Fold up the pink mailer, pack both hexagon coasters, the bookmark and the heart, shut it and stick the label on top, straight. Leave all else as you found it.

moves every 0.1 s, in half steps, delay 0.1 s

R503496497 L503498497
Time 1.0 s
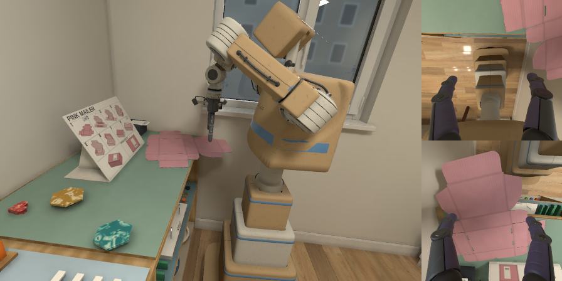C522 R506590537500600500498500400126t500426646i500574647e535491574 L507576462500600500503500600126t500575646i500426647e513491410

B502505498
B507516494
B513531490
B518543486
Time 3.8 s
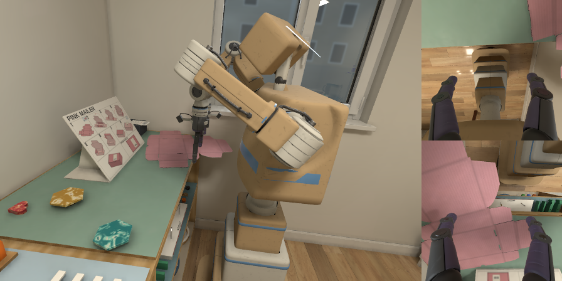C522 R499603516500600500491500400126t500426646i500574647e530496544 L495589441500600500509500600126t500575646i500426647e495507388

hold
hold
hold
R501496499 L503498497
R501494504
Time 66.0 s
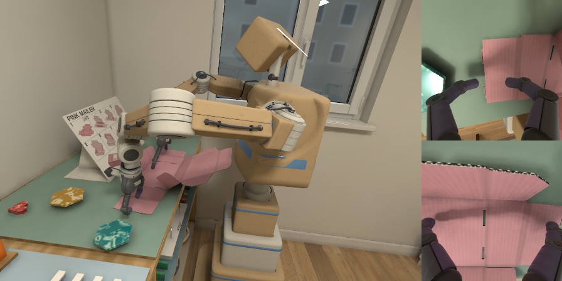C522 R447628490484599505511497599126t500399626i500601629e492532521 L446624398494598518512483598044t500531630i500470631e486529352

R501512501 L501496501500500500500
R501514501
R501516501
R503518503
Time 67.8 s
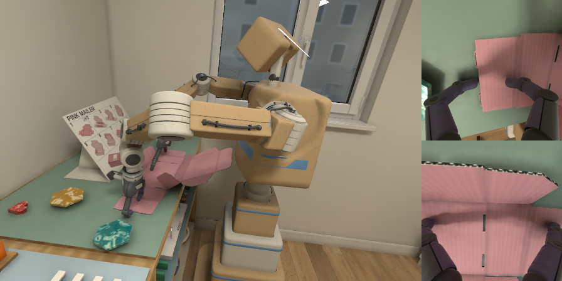C522 R446631490482598502511500599126t500398626i500603628e491535522 L446629401493598518512483598045t500531630i500469630e484532356

L505502517
L505502517i500505502
Rt500500501 Li500507502
Ri500499501 L504500513i500510502
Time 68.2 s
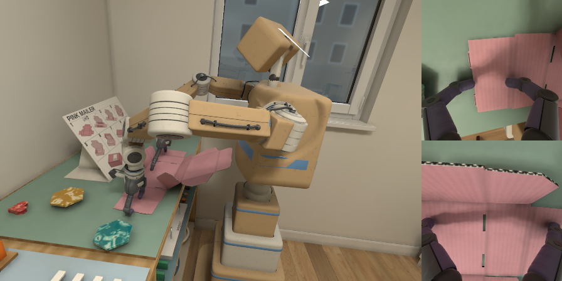C522 R446631490482598502511500599126t500398626i500603628e491535522 L446629403493598517512484598050t500531630i500464630e484532358

L504500510503502500500i500512501
L504498510i500513501
Rt500502501 L504498510i500514500
L502496509i500515499
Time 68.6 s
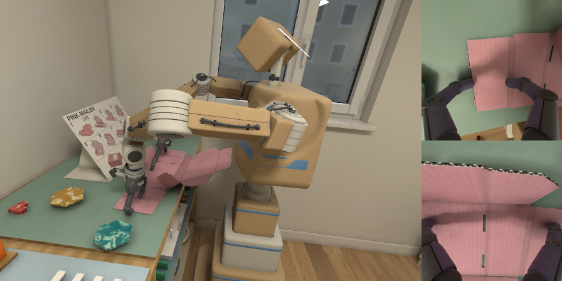C522 R446631490482598503511499599126t500397626i500603628e491535522 L446628403493598517513484598051t500531630i500463631e484531358

L502496509i500517498
L502494509i500517497
R505520506i500497502 L502492509i500518497
Ri500497503 L502490509i500518496
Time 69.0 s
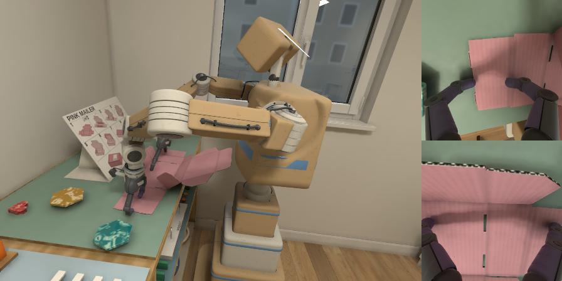C522 R446631489482598502511500599126t500398626i500604627e491535522 L446628403493598517513484598049t500531630i500465633e484531357

Ri500496503 L504486510i500518494
L502484511i500518493
L504484513i500519493
Rt500502501i500496503 L502484514i500519492
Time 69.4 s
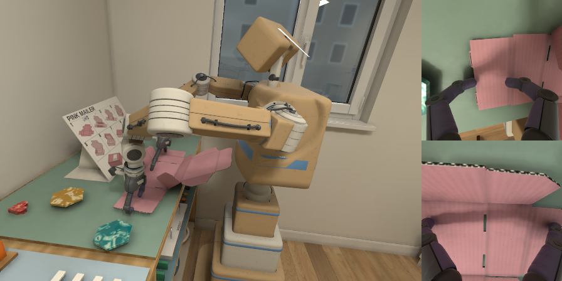C522 R446631489482598502511500599126t500398626i500604627e491535522 L446626403493598517513483598047t500531630i500467633e484530357

Ri500496503 L504484516i500519492
L503482519i500519492
Ri500495503 L505480520i500519492
Ri500495504 L505480523i500519492
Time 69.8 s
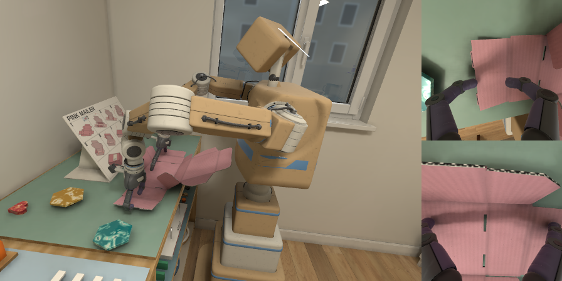C522 R446631489482598502511500599126t500398626i500603628e491535522 L446624403493598517513484598046t500531630i500468632e485528357

L505482523
L505484523i500518493
L506484524
Ri500494504 L507486526
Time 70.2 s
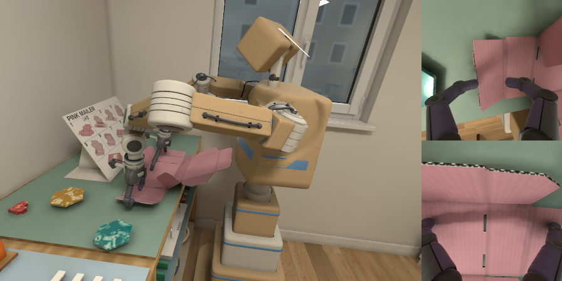C522 R446631489482598502511500599126t500398626i500603628e491535522 L446620404493598517513484598044t500531630i500470629e485526357

L506488524i500514497
Rt500502502 L506490522i500511501
Ri500494504 L504498502i500505504
Rt500502502 L500506476i500499507
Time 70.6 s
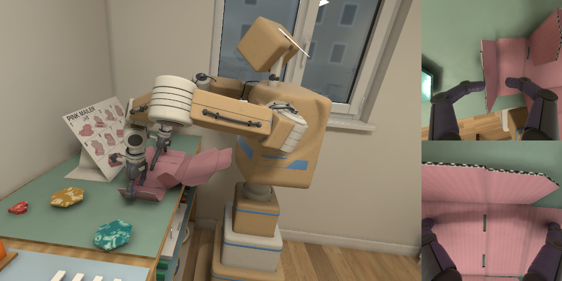C522 R446631489482598502511500599126t500398626i500603628e491535522 L446617407493598518513483598031t500531630i500483622e485524359

L499518460i500495508
L498528462i500492507
L498538472i500492504
Rt500503502 L498546480i500491501
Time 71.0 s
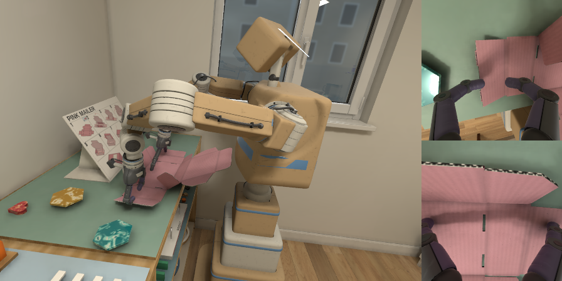C522 R446631490482598503511499599126t500397626i500602629e491535521 L446619402494598518513483598033t500531630i500481629e486526354

L499534490i500493499
Rt500504502 L500516497
hold
Ri500496503
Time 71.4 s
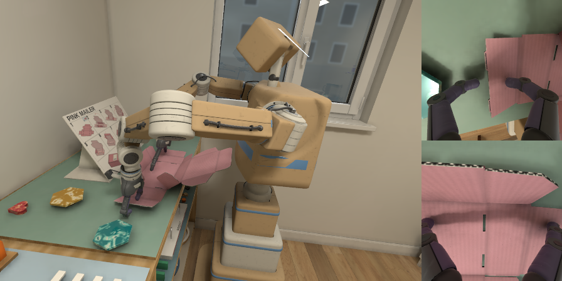C522 R446631490482598503511499599126t500398626i500602629e491535521 L445627398494598518513482598042t500531630i500472631e485531353

Rt500503502
hold
Rt500503503i500495504
L503496503
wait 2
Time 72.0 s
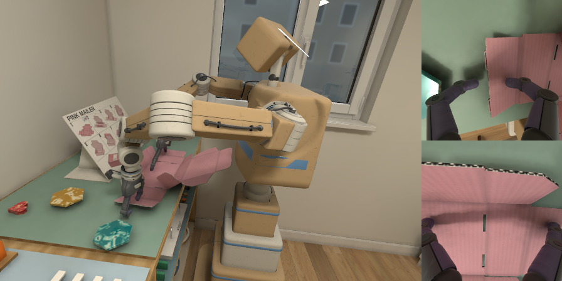C522 R446631489482598503511500599126t500398626i500603628e491535522 L446627399493598518513483598044t500531630i500470630e485531353

Rt500504503i500494504
hold
L501498504
L503502506
L502502511
Rt500505503 L505500523
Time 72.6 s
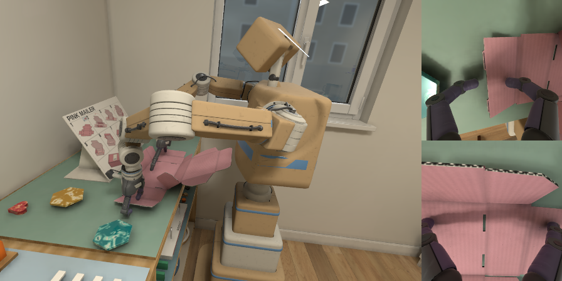C522 R446631490482598503511499599126t500398626i500602629e491535521 L446627399493598518513483598044t500531630i500470630e485531354

L506498533
Ri500495504 L507498534
L506498533
L505498538
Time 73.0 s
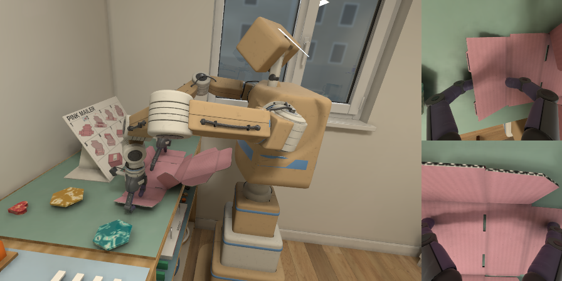C522 R446631489482598503511499599126t500398626i500602628e491535521 L446627404493598518513483598044t500531630i500470630e484531357

L507500543
L508500544
Rt500504503 L508494544
L507476540
